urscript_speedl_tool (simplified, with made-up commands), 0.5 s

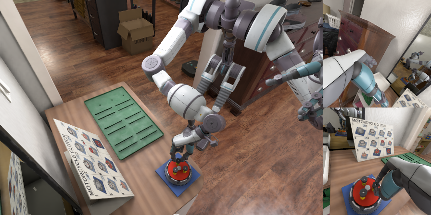R 123 807 415, -10 94 -33, -98 -3 19, 5, tips 17 40 152, 24 76 155, 9 56 79. L 381 341 383, -82 54 -19, -17 9 98, 119, tips 21 14 152, 30 -130 154, 6 -130 154. Base. Camera 899, 4 73 68, 100 -5 0

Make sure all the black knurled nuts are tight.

right: speedl(in_tool([0.000, 0.002, 0.000, -0.03, 0.00, 0.10]), a=5)
right: rq_move(255)
right: set_thumb([-0.013, -0.006, 0.002])
right: set_index([-0.001, 0.002, 0.002])
right: set_middle([0.000, 0.000, 0.000])
left: speedl(in_tool([0.000, 0.000, 0.000, 0.00, 0.00, 0.00]), a=5)
left: rq_move(0)
left: set_thumb([0.000, 0.000, 0.000])
left: set_index([0.000, 0.000, 0.000])
left: set_middle([0.000, 0.000, 0.000])
set_base([0.000, 0.000, 0.000])
